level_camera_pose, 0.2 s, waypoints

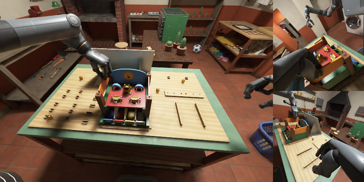R 445 299 244, -37 91 -18, -44 0 90, 30, tips 17 23 123, 26 70 124, 6 70 124, -13 40 67. L -166 330 423, 3 100 -7, -100 4 9, 0, tips 17 -38 124, 24 -54 125, 6 -54 124, -14 -43 57. Base. Head 3 46. Camera 541, 0 72 70, 100 0 0
R611575311463591482456500590030t500500500i500500500m500500500r500500500 L458582356503600493400504509000t500500500i500500500m500500500r500500500 B500500500 E500500

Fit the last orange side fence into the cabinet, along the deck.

L458588356503600494400504509000t506470486i499518492m500512494r500501501
